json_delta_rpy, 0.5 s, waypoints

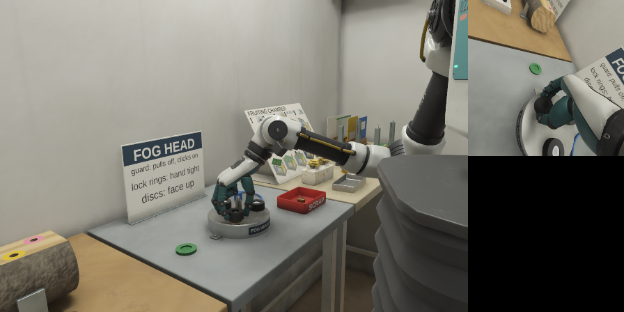R 441 -303 918, 0 0 -100, 89 45 0, 34, tips 14 20 125, 24 69 126, 6 70 126, -10 42 56, -22 42 51. Camera 228 472 1234, 26 -94 -21, -97 -26 -3

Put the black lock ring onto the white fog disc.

{"arm": {"position": {"x": -0.6, "y": -1.3, "z": -0.2}, "rotation": {"roll": -0.1, "pitch": 0.2, "yaw": -58.4}, "grip": 0.20, "thumb": {"thumb_x": 2.4, "thumb_y": 18.8, "thumb_z": -4.0}, "index": {"index_x": -1.6, "index_y": -10.3, "index_z": -2.4}, "middle": {"middle_x": -0.4, "middle_y": -8.8, "middle_z": -2.6}, "ring": {"ring_x": -0.1, "ring_y": 0.2, "ring_z": -0.1}, "little": {"little_x": 0.5, "little_y": -0.4, "little_z": 0.8}}}
